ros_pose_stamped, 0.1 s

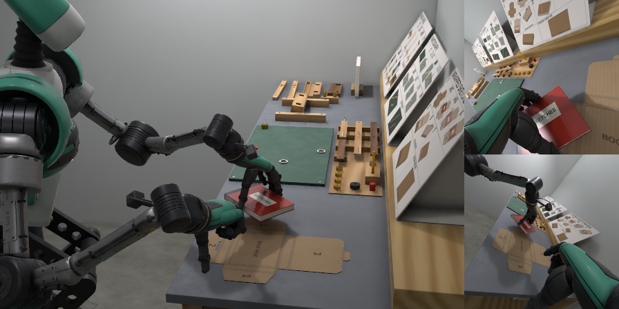R 420 -350 131, 22 25 -94, 62 71 33, 72, tips 15 -12 123, 15 105 124, 6 44 74, -10 40 66, -21 39 60. L 557 -21 67, 1 1 -100, -90 -44 -1, 96, tips 15 11 123, 21 -104 124, 4 -104 125, -12 -104 121, -28 -96 106. Base. Camera 290 -1422 724, 13 93 -35, 99 -15 -2
right_pose: {position: {x: 0.4195, y: -0.3501, z: 0.1313}, orientation: {x: 0.348, y: 0.922, z: 0.159, w: 0.061}}
right_gripper: {position: 0.0719}
right_thumb: {thumb_x: 0.0151, thumb_y: -0.0123, thumb_z: 0.1230}
right_index: {index_x: 0.0151, index_y: 0.1054, index_z: 0.1237}
right_middle: {middle_x: 0.0062, middle_y: 0.0437, middle_z: 0.0742}
right_ring: {ring_x: -0.0098, ring_y: 0.0402, ring_z: 0.0661}
right_little: {little_x: -0.0214, little_y: 0.0388, little_z: 0.0597}
left_pose: {position: {x: 0.5575, y: -0.0207, z: 0.0674}, orientation: {x: -0.850, y: 0.527, z: -0.003, w: 0.007}}
left_gripper: {position: 0.0960}
left_thumb: {thumb_x: 0.0155, thumb_y: 0.0112, thumb_z: 0.1233}
left_index: {index_x: 0.0206, index_y: -0.1044, index_z: 0.1244}
left_middle: {middle_x: 0.0039, middle_y: -0.1039, middle_z: 0.1250}
left_ring: {ring_x: -0.0124, ring_y: -0.1042, ring_z: 0.1213}
left_little: {little_x: -0.0275, little_y: -0.0963, little_z: 0.1064}
base: {forward: 0.0000, left: 0.0000, turn_left: 0.000}

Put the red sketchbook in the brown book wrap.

right_pose: {position: {x: 0.4195, y: -0.3500, z: 0.1314}, orientation: {x: 0.348, y: 0.922, z: 0.159, w: 0.061}}
right_gripper: {position: 0.0716}
right_thumb: {thumb_x: 0.0149, thumb_y: -0.0120, thumb_z: 0.1231}
right_index: {index_x: 0.0150, index_y: 0.1057, index_z: 0.1242}
right_middle: {middle_x: 0.0066, middle_y: 0.0438, middle_z: 0.0739}
right_ring: {ring_x: -0.0099, ring_y: 0.0402, ring_z: 0.0659}
right_little: {little_x: -0.0213, little_y: 0.0387, little_z: 0.0604}
left_pose: {position: {x: 0.5511, y: -0.0471, z: 0.0668}, orientation: {x: -0.803, y: 0.597, z: -0.003, w: 0.007}}
left_gripper: {position: 0.0857}
left_thumb: {thumb_x: 0.0140, thumb_y: -0.0298, thumb_z: 0.1263}
left_index: {index_x: 0.0198, index_y: -0.0833, index_z: 0.1282}
left_middle: {middle_x: 0.0046, middle_y: -0.0898, middle_z: 0.1252}
left_ring: {ring_x: -0.0117, ring_y: -0.0986, ring_z: 0.1224}
left_little: {little_x: -0.0279, little_y: -0.0979, little_z: 0.1056}
